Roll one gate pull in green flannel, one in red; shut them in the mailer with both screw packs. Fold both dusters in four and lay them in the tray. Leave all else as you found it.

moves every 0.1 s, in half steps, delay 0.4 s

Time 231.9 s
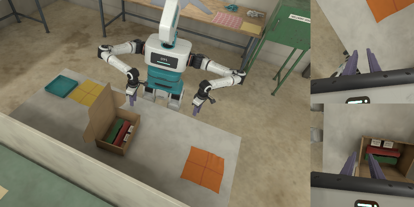C549 R479778491499600500468500405040e426713545 L589779476500600500433500426030e654722513

R500538500
R500520500
R500506500
hold
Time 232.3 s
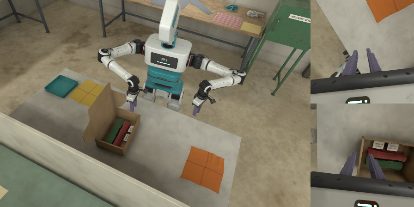C549 R479796491499600500468500405040e426721543 L589779476500600500433500426030e654723513

hold
Re503486500
Re507460502
Re514442502
Re520442500
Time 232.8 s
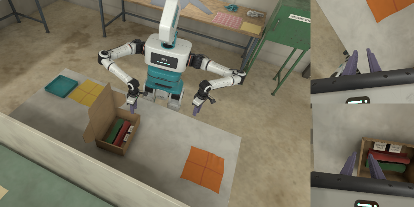C549 R479799491500600500468500405040e426722543 L589779476500600500433500426030e654723513

Re523444500
Re527444499
Re532446499
Re533448500
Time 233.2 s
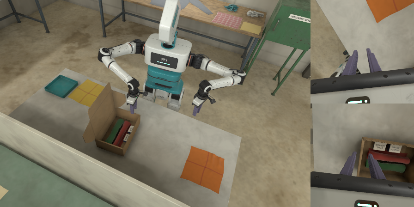C549 R479799491500600500468500405040e429712543 L589779476500600500433500426030e654723513

Re523466500
hold
hold
hold
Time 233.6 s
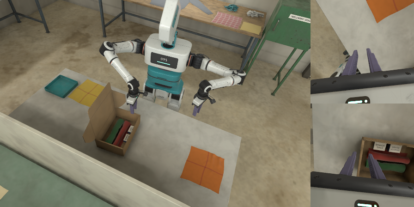C549 R479799491500600500468500405040e433703543 L589779476500600500433500426030e654722513

R500506500
R500514500e495516496
R500522500e488528494
R500528500
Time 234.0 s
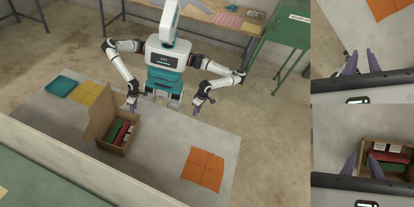C549 R479799491500600500468500405040e436698543 L589779476500600500433500426030e654722513

R500532500
R501536502502498499500
R501534502e494528492
R500530500e488536494
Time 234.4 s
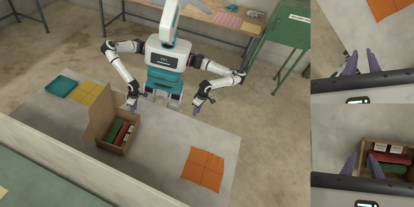C549 R479804491500600500468500405040e435703542 L589779476500600500433500426030e654722513

R500524500
R500518500
hold
hold
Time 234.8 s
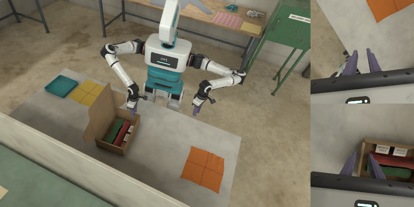C549 R479810491500600501469501405040e434707540 L589780476500600500433500426030e654722513

R500500500
hold
R500500500500500500495
hold
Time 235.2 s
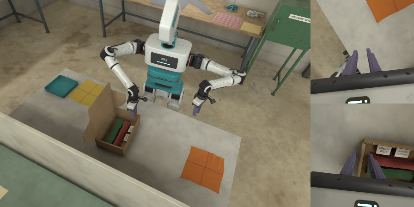C549 R479813491500600501469501405040e434711539 L589779476500600500433500426030e654722513

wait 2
R500500500500500500495
R500500500500500500495
R500500500500500500495
R500500500500500500495
R500500500500500500495
R500500500500500500495
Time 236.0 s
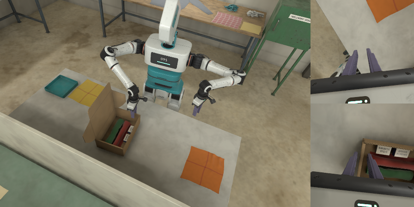C549 R479813491500600501469501405029e434710539 L589779476500600500433500426030e654722513

R500500500500500500495
R500500500500500500495
R500500500500500500495
R500500500500500500495
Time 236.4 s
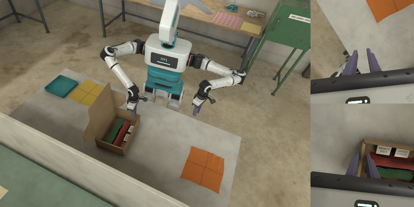C549 R479813491500600501469501405022e434710539 L589779476500600500433500426030e654722513

R499500498499500498497
R499500498499500498497
hold
hold
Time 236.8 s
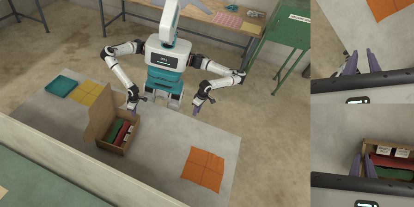C549 R479813491500600501469501405012e434710539 L589779476500600500433500426030e654722513

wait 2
R501500502
R505500506
R509500516
R514500525
R517500530
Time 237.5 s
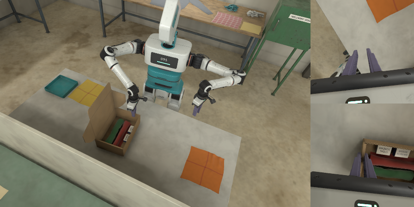C549 R480813492501600500469501405009e433711539 L589779476500600500433500426030e654722513

R516500528
R516500528
R515500529
R516500531
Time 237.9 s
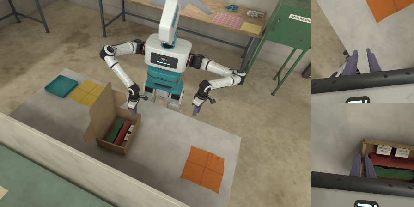C549 R481813495501600500469500405009e433709540 L589779476500600500433500426030e654722513

R517500530
R516500528
R515500526
R509500518e507490500
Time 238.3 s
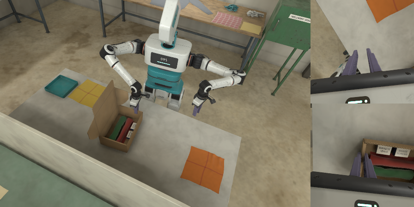C549 R484813500501600500469500405009e433708541 L589779476500600500433500426030e654722513

Re504494499
R501500502
hold
hold
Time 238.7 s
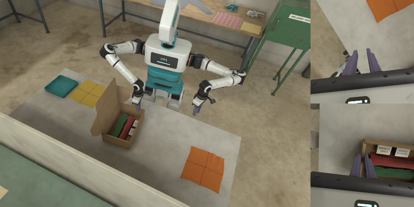C549 R487813506501600500469500405009e433707541 L589779476500600500433500426030e654722513

R507500512
R513500523
R516500528
R516500528
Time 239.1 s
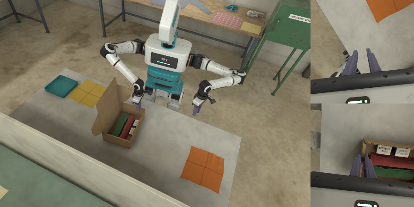C549 R488813506501600500469500405009e434706541 L589779476500600500433500426030e654722513

R516500528
R516500528
R516500528
R517500530
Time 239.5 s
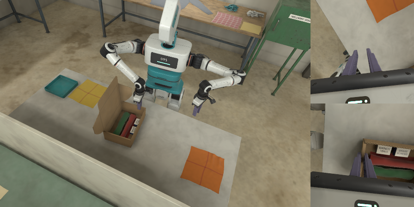C549 R490813510501600500469500405009e434705541 L589779476500600500433500426030e654722513

R516500528
R516500528
R515500526
R514500525e515488496
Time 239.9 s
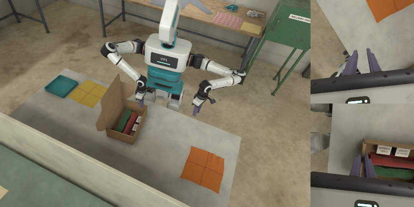C549 R493813516501600500469500405009e435704541 L589779476500600500433500426030e654722513

R510500520e513488498
R508500514e506498498
Re499504498
R502498503
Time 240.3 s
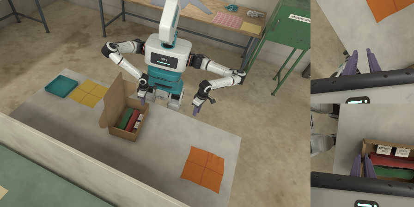C549 R496813521501600500469500405009e436703540 L589779476500600500433500426030e654722513

hold
hold
hold
hold
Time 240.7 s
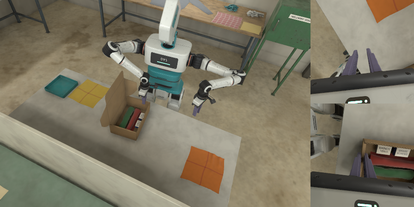C549 R498813524501600500469500405009e438702540 L589779476500600500433500426030e654722513

hold
hold
hold
hold
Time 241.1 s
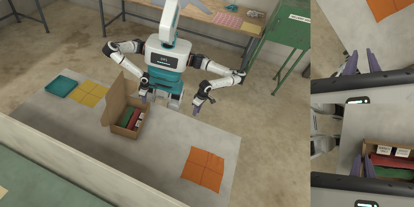C549 R498813525501600500469500405009e438702540 L589779476500600500433500426030e654722513

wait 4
R506500501500506500500
R512500503500510500500
R516500505501510502500
R515500504501512502500
R514500502500512500500
R514500502500512500500
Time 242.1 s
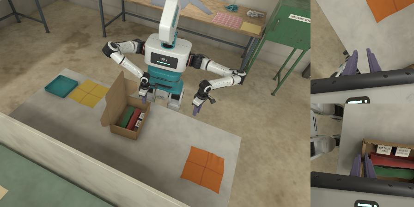C549 R499813525501600500466500406009e439702539 L589779476500600500433500426030e654722513

R515500504502512499500
R515498504502512499500
R514498502500512500500
R514498502500512500500
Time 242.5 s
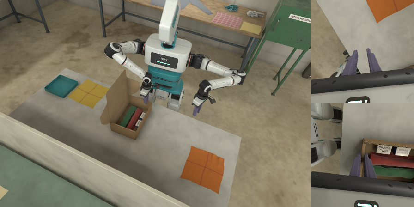C549 R502813525500600500460500408010e442702537 L589779476500600500433500426030e654722513

R513498500500512500500
R511498502500512500500
hold
R503498500
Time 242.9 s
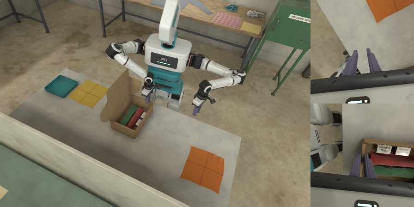C549 R505813525500600500453500411010e445702536 L589779476500600500433500426030e654722513

hold
hold
hold
hold
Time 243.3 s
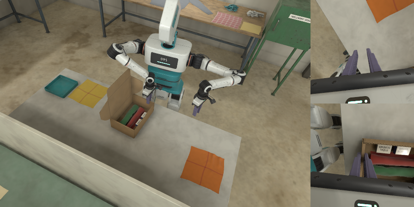C549 R507813525500600500449500414010e447701535 L589779476500600500433500426030e654722513

hold
hold
hold
R501496502502502499520
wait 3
R500498500
hold
hold
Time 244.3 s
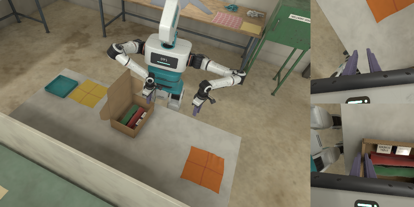C549 R507813525500600501449500414010e446702535 L589779476500600500433500426030e654722513

R500500500
hold
hold
hold
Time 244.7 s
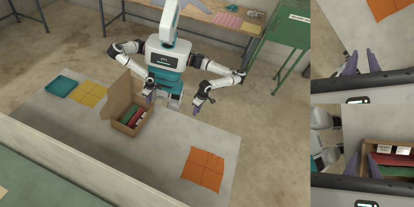C549 R507813525500600501448501414030e446702535 L589779476500600500433500426030e654722513

hold
R500502500
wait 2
R501484502 L498498501500506500510
R503466500 L497496500500514500500
R506446498 L493492500500522500500
R505432496 L491490502500528500500
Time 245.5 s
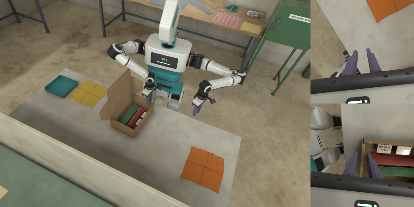C549 R507813525500600501448501415030e446702535 L589779476500600500433500426030e654722513

R503420498500502500500e490458533 L488488501500534500500
R500414497500504500500 L487486502500536500500
R497410492500508500500 L485486504500536500500
R492410486500510500500 L484488505500536500500
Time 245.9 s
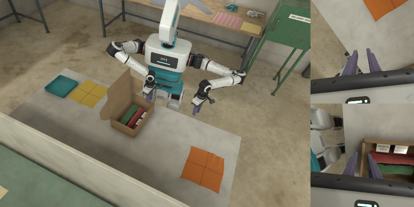C549 R508804525500600501448501415030e444696539 L588778476500600500424500435040e653722512

R488412484500510500500 L481488504500538500500
R484414482501510502500 L479488506500538500500
R482416479501510502500 L480486507500536500500
R479416478501512502500e493476530 L479488508500536500500
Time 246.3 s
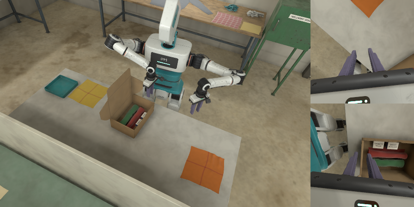C549 R508787524501600500445500416030e442690545 L586776477500600500411500454040e651721511

R476416481500520500500e495474534 L478488507500536500500
R470416483500528500500e494476535 L476486508500538500500
R458414484500532500500e491480537 L476486508500538500500
R449414486501532502500e489482538 L474486509500536500500
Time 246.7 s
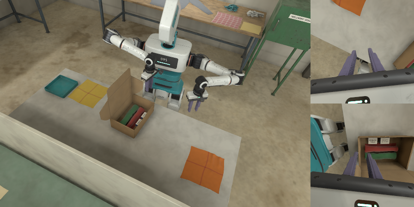C549 R504768520500600500439500421030e438685552 L582773478500600500402500481040e649720508

R440420487501534502500e488486537 L473486508501536502500
R437430490501534502500e487490532 L473486508501536502500
R437446490500534500500e486494528 L473488511500536500500
R437462490500534500500e487498525 L472488509498536501500
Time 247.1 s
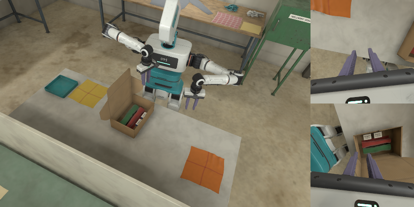C549 R496747516501600500423500436030e435679562 L576770480500600499401500513040e644718505

R439478489501534502500 L470486510496536505500
R438486487500534503500 L467484513496536508500e490486497
R436490485500536503500 L465482514496536508500e489486496
R433492488501536502500 L464482515496536508500
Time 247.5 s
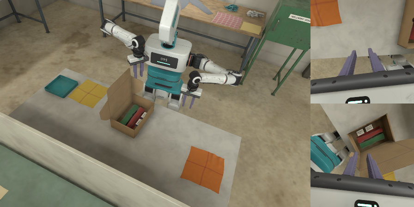C549 R483733514501600500409501458030e432678569 L570767482500600500408500540040e640716502

R433494488500536500500 L460484517496536508500
R434494489498536501500 L460482520495534506500
R438496494500536503500 L458482521495534506500
R440498497501536502500 L455482524496536508500
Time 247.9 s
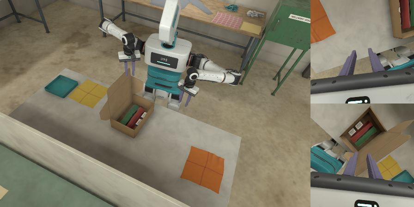C549 R471730511501600500402501480030e429679572 L564764484495600497421498561040e638714501

R446502501500536500500 L454484525496536508500
R451508505500536500500 L454484525496536508500
R458516507501532502500e490506520 L452484529496536508500
R465524507501530502500e490506520 L452486529496536508500
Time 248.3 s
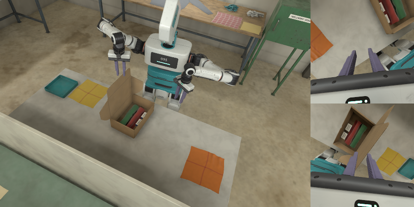C549 R456729509501600500400501508030e426681575 L555760488489599495440497580040e634713499

R475522507498524501500 L450488530496536508500
R482518506498516501500 L449490531496536508500
R491510502500508500500 L447494533496534508500e467490490
L447498535496532511500e470496490
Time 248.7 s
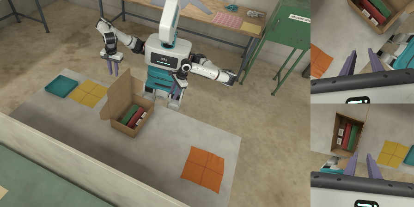C549 R445730510501600501406501534030e423683579 L544756494482598496464497593040e628711496

L445500539499526516500e476508488
L439502546503520523500e483514490
L437504553504518525500
L435506559504516525500
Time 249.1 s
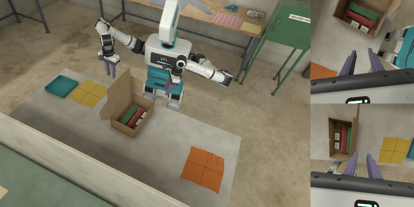C549 R441734511501600500411501546030e421684581 L532754502475597499494500600040e619710492

L432510566504516525500
L432512569504516525500
L436514568504516525500
L441514565503514523500
